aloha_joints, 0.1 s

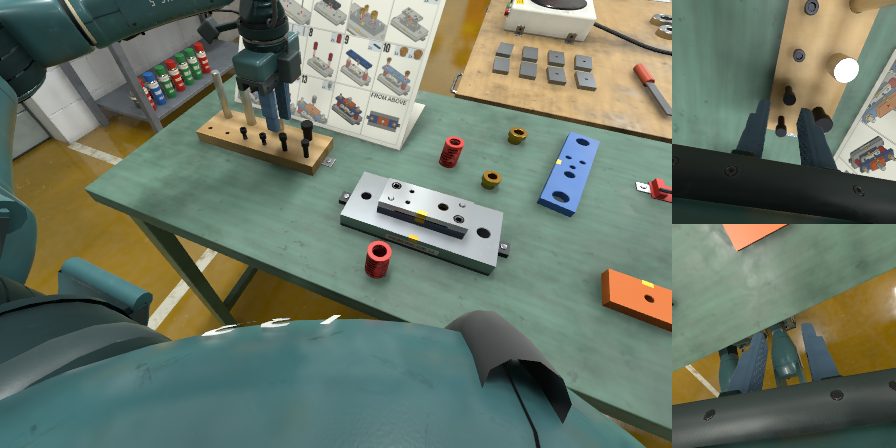R joints 102 72 -81 134 -74 102 -103, 309 -266 146, 0 0 -100, -23 -97 0, 36. L joints 95 56 -88 93 -88 96 -54, 490 315 99, 1 0 -100, 100 -1 1, 29. Torso joints 335. Base. Head 24 52. Camera 98 31 406, 56 25 -79, 41 -91 0
[1.651, 0.986, -1.534, 1.623, -1.529, 1.668, -0.938, 0.26, 1.773, 1.264, -1.412, 2.332, -1.284, 1.778, -1.802, 0.32, 0.335, 0.000, 0.000, 0.000, 0.420, 0.909]

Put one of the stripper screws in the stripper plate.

[1.617, 1.032, -1.530, 1.559, -1.556, 1.647, -1.057, 0.26, 1.770, 1.264, -1.414, 2.333, -1.287, 1.776, -1.803, 0.32, 0.337, 0.000, 0.000, 0.000, 0.420, 0.909]
